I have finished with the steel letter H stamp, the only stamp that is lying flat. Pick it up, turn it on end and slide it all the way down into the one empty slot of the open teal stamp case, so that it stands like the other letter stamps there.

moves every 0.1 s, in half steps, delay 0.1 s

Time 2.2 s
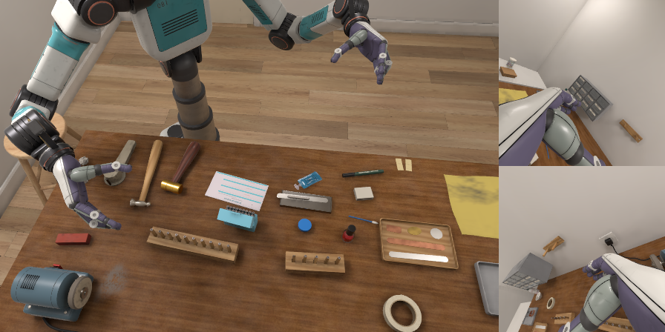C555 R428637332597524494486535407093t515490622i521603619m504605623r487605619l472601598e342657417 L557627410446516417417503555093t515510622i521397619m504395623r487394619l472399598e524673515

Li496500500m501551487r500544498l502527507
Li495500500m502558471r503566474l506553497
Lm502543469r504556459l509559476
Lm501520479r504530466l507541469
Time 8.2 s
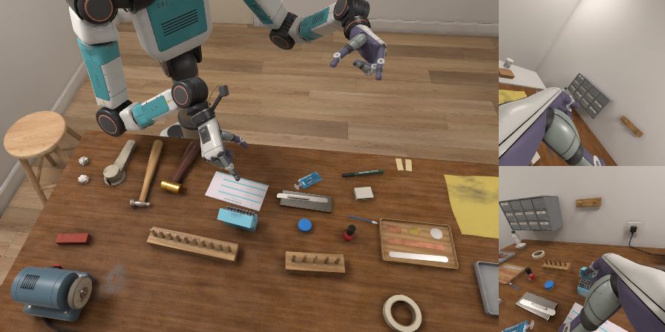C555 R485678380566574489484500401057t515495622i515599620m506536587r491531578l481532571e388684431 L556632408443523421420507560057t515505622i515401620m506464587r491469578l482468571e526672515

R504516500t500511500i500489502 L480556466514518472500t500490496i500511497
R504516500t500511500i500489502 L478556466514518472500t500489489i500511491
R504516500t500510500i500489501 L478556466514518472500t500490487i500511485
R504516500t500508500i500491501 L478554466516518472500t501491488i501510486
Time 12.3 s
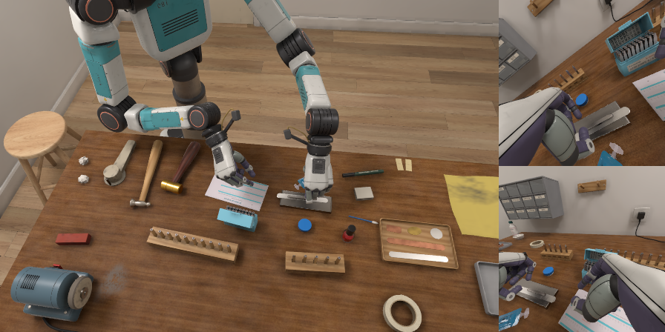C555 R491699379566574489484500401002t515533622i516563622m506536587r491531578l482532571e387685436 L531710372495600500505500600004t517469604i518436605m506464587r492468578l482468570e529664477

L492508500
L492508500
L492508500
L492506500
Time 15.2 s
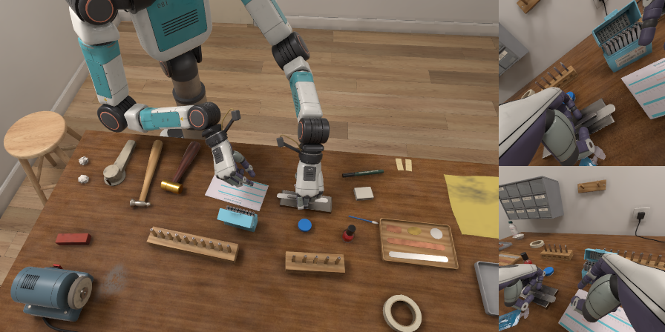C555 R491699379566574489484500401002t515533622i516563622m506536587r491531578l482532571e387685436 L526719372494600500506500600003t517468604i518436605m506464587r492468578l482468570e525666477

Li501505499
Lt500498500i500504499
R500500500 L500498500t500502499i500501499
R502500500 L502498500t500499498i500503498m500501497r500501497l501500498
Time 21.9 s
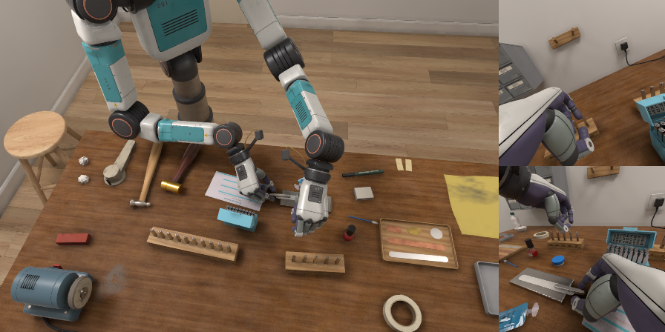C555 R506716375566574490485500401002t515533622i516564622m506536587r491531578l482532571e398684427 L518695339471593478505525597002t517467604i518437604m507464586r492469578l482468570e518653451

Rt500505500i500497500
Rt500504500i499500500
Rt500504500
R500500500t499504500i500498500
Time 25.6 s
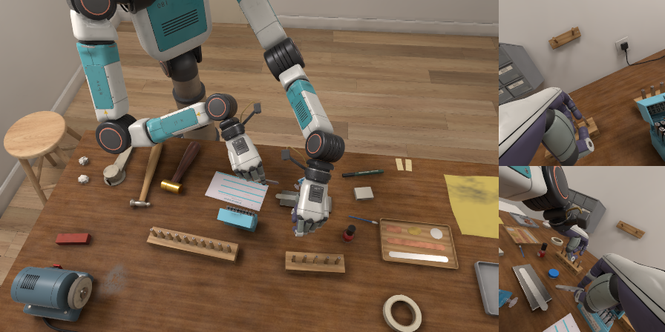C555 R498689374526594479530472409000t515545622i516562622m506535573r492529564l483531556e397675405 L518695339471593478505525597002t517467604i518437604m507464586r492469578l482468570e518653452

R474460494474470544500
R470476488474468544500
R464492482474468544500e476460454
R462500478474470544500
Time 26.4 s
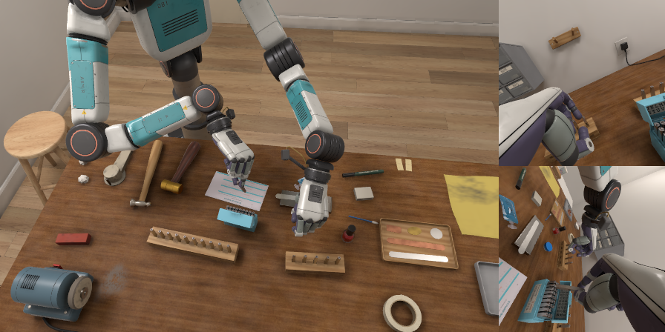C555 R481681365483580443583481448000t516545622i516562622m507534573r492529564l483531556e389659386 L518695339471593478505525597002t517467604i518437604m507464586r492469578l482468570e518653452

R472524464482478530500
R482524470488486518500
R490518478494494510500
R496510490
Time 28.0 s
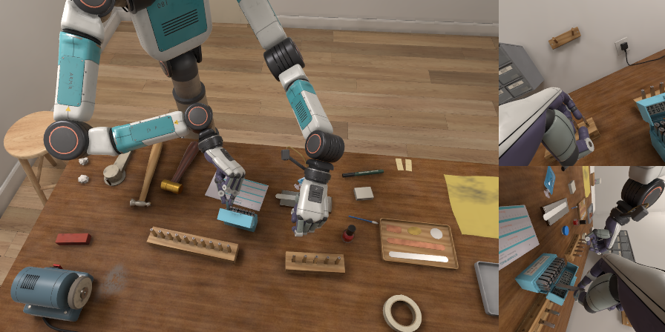C555 R475688356477567430594496466000t516545622i516562622m507534573r492529564l483531556e381653382 L518695339471593478505525597002t517467604i518437604m507464586r492469578l482468570e518653451

R500508500
R500508500
R500510502
R500508502
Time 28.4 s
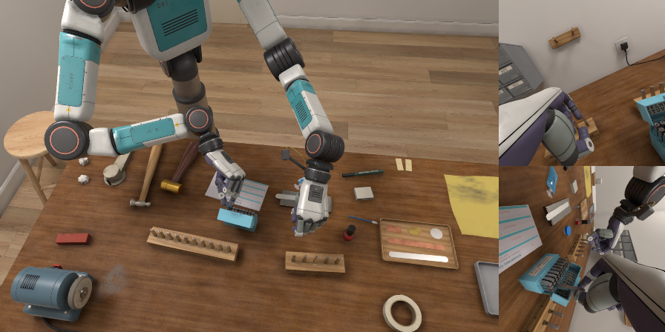C555 R475690356477568430594497466000t516545622i516562622m507534573r492529564l483531556e382653383 L518695339471593478505525597002t517467604i518437604m507464586r492469578l482468570e518653452

R500508500
R498510500
R498510502
R500508502t500512495m500499498
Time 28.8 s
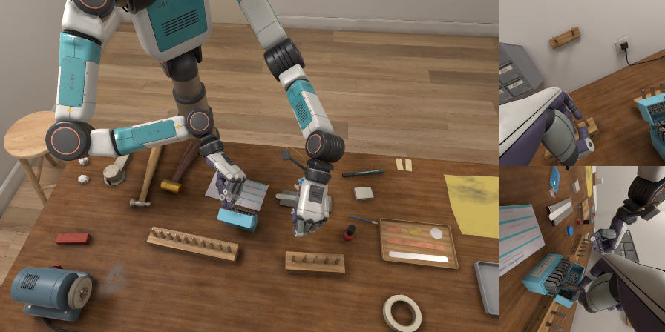C555 R475692356477568430594497466000t516545622i516562622m507534573r492529564l483531556e382654383 L518695339470593478505525597002t517467604i518437604m507464586r492469578l482468570e518653451

R500508502
R500510500
R502510500
R502508500
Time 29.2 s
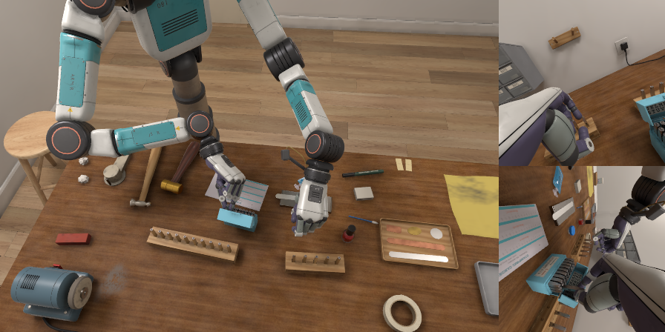C555 R474694356477568430594497466000t515545622i516562622m507534572r492529564l483531556e381655384 L518695339471593478505525597002t517467604i518437604m507464586r492469578l482468570e518653452

R500506500
R498504502
R498502502
hold
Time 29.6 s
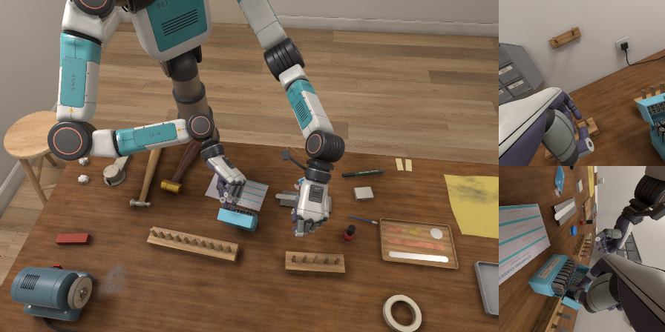C555 R475696356477568430594497466000t515545622i516562622m507534572r492529564l483531556e381655385 L518695339471593478505525597002t517467604i518437604m507464586r492469578l482468570e518653452

hold
hold
hold
R498498500
hold
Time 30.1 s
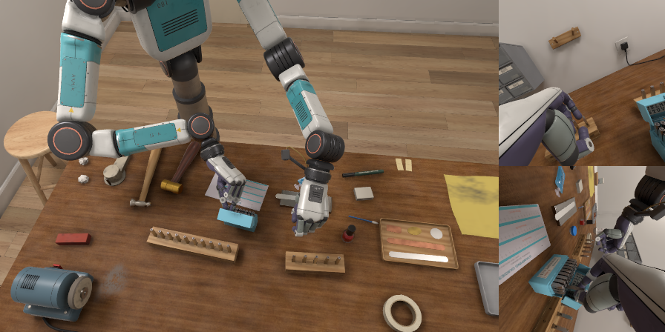C555 R475696356477568430594497466000t515545622i516562622m507534572r492529564l483531556e381655385 L518695339471593478505525597002t517467604i518437604m507464586r492469578l482468570e518653452

hold
R500498500
hold
R500500500
R500504500
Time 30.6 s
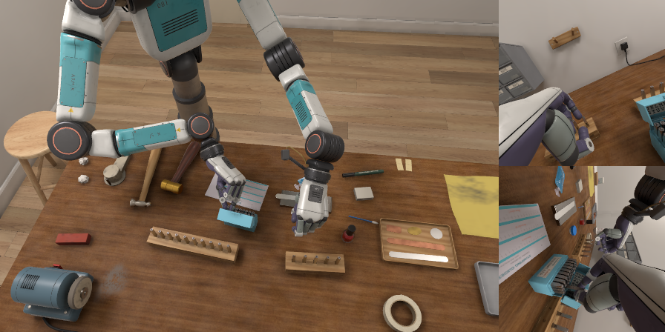C555 R474696356477568430594497466000t515545622i516562622m507534572r492529564l483531556e381655384 L518695339471593478505525597002t517467604i518437604m507464586r492469578l482468570e518653452

R500508502
R500508502
R500508500t501509496i501493498
Rt500503499i500498500m500500499
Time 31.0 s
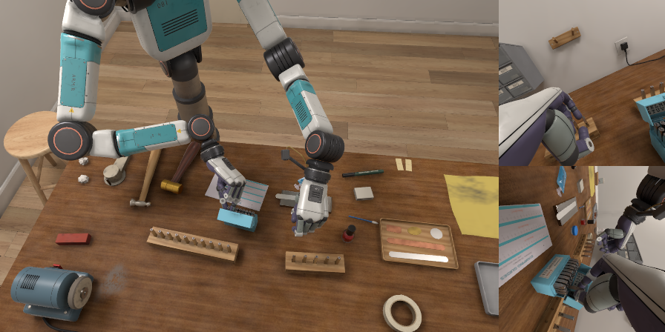C555 R474697356477568430594497466000t515545622i516562622m507534572r492529564l483531556e381656385 L518695339471593478505525597002t517467604i518437604m507464586r492469578l482468570e518653452

R502502500t500499500i500501500m500500501r500500501
R504500500m500500499r500500501
R504498502t500499500m500500499r500500499
R506496504i500501500r500500499
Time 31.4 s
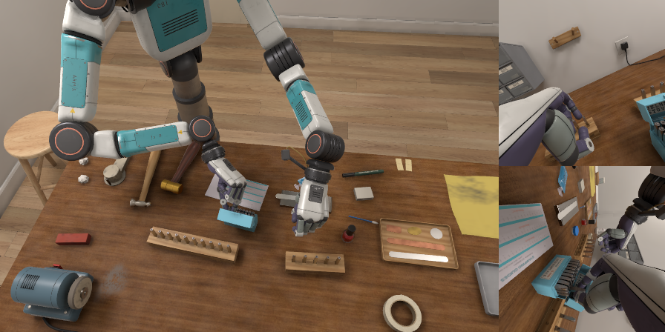C555 R475698356477568430594497466000t515543622i516564622m507534573r492529565l483531556e382656385 L518695339471593478505525597002t517467604i518437604m507464586r492469578l482468570e518653452

R506490508t500498499i499503500
R508470524i500502500
R512452540t501499499i500501500
R514446544t500496500i500498500m500500505r500500503l500500505e524498494
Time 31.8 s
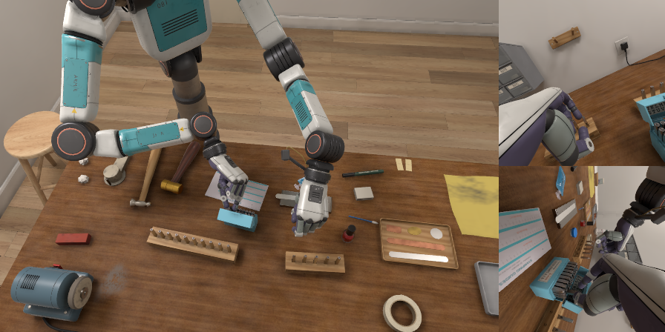C555 R476695358477568430594497466000t515541622i515566623m507534572r493529564l483531556e383656385 L518695339471593478505525597002t517467604i518437604m507464586r492469578l482468570e518653451

R514444542t500494501i500498500m500501506r499501506e528498492
R512448538t500494501i500497500m500500508l499500509e528502494
R510452534m500501506l500500505e528502496
R508460530t500498500i500498500m500501507r500500505l500501508
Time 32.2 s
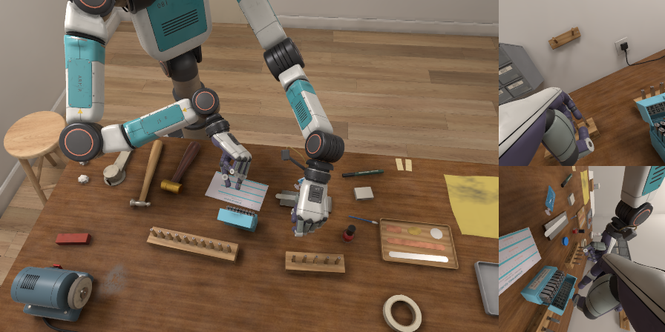C555 R479683367477568430594497466000t515536622i516564622m507535578r492529570l483531561e389656384 L518695339471593478505525597002t517467604i518437604m507464586r492469578l482468570e518653451

R506470522m500502506r500500505
R504484512r500500504l500502506
Rr500501503l500501502
Rl500501502
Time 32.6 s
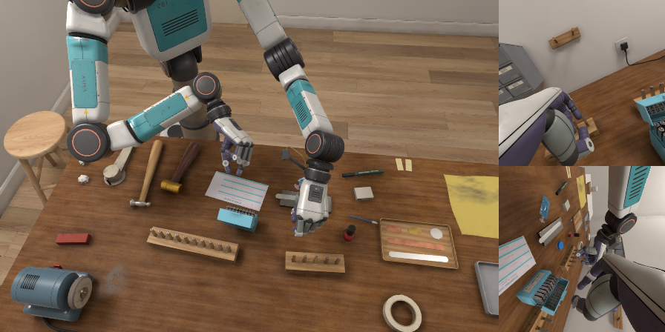C555 R481677372477568430594497466000t515534622i516562622m507536586r492530576l482532569e393657384 L518695339471593478505525597002t517467604i518437604m507464586r492469578l482468570e518653452

hold
Rr499501501
hold
hold
hold
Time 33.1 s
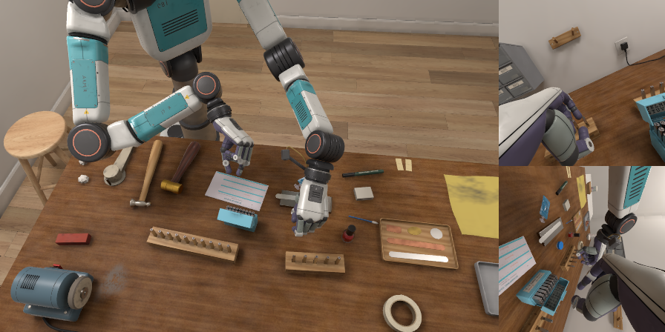C555 R481677372477568430594497466000t515534622i516562622m507536586r491531579l482532570e393657384 L518695339471593478505525597002t517467604i518437604m507464586r492469578l482468570e518653452

hold
hold
hold
hold
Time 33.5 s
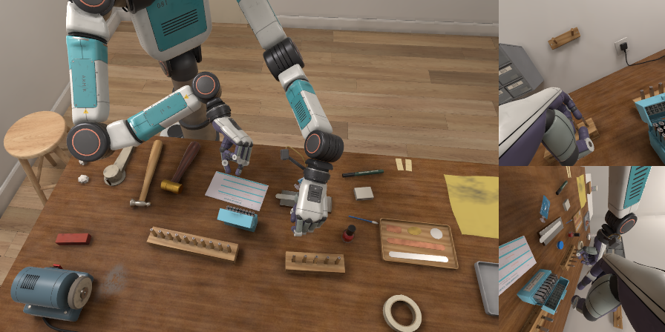C555 R480677372477568430594497466000t515534622i516562622m507536586r491532579l482532570e393657384 L517695339470593478506525597002t517467604i518437604m507464586r492469578l482468570e518653452

hold
hold
hold
hold
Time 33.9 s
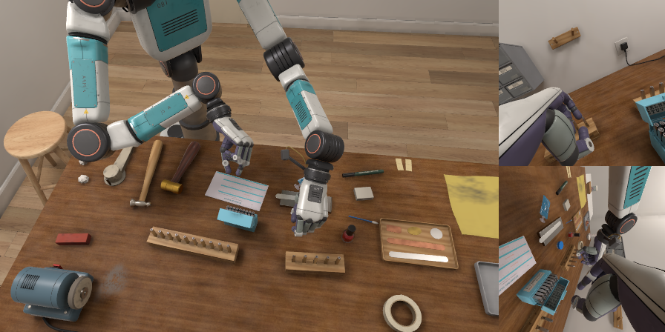C555 R481677372477568430594497466000t515534622i516562622m507536586r491532579l482532570e393657384 L518695339471593478505525597002t517467604i518437604m507464586r492469578l482468570e518653451

L500498500
done
